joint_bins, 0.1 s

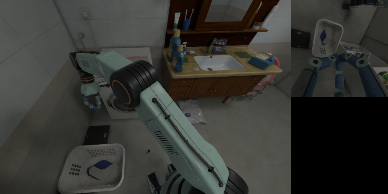R joints -27 43 55 9 89 -125, 476 306 997, -34 8 -94, -81 47 34, 0, tips 0 -8 147, 7 3 146, -7 4 146. Torso joints 249. Base. Camera 46 182 1493, 61 -24 -76, -37 -93 0

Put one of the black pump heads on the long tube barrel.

128 128 126 128 129 128 0 128 128 128 128 128 128 128 128 128 121 128 128 128
